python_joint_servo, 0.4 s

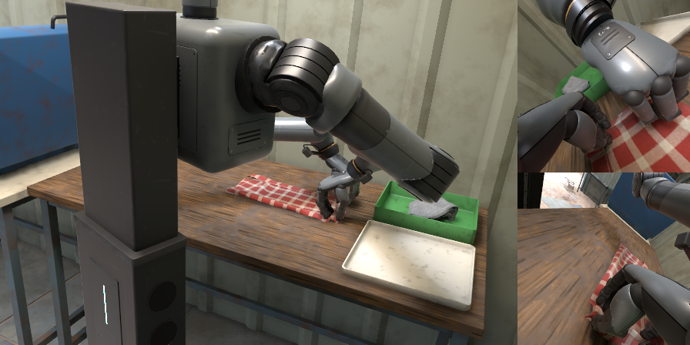R joints 41 41 -59 96 88 -64 -62, 476 -46 16, 1 -2 -100, -33 95 -2, 16, tips 16 20 124, 24 53 124, 6 52 124, -13 49 121. L joints 35 19 -43 80 55 -58 -29, 581 -16 18, 0 -1 -100, -35 94 -1, 3, tips 16 -38 124, 25 -60 125, 6 -54 125, -13 -51 121. Torso joints 704. Base. Camera -504 -685 587, 68 63 -37, 70 -71 6
right.servo_j([0.715, 0.714, -1.027, 1.667, 1.528, -1.122, -1.080])
right.gripper.move(0.016)
right.move_thumb(0.016, 0.020, 0.124)
right.move_index(0.024, 0.053, 0.124)
right.move_middle(0.006, 0.052, 0.124)
right.move_ring(-0.013, 0.049, 0.121)
left.servo_j([0.609, 0.338, -0.752, 1.398, 0.958, -1.021, -0.503])
left.gripper.move(0.003)
left.move_thumb(0.016, -0.038, 0.124)
left.move_index(0.025, -0.060, 0.125)
left.move_middle(0.006, -0.054, 0.125)
left.move_ring(-0.013, -0.051, 0.121)
torso.move(0.704)
base.move(0.000, 0.000, 0.000)

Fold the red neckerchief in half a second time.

right.servo_j([0.712, 0.707, -1.031, 1.655, 1.527, -1.117, -1.089])
right.gripper.move(0.007)
right.move_thumb(0.017, 0.023, 0.124)
right.move_index(0.024, 0.047, 0.124)
right.move_middle(0.006, 0.047, 0.124)
right.move_ring(-0.013, 0.048, 0.121)
left.servo_j([0.610, 0.334, -0.756, 1.380, 0.959, -1.020, -0.507])
left.gripper.move(0.000)
left.move_thumb(0.020, -0.065, 0.112)
left.move_index(0.024, -0.044, 0.119)
left.move_middle(0.006, -0.044, 0.121)
left.move_ring(-0.013, -0.049, 0.121)
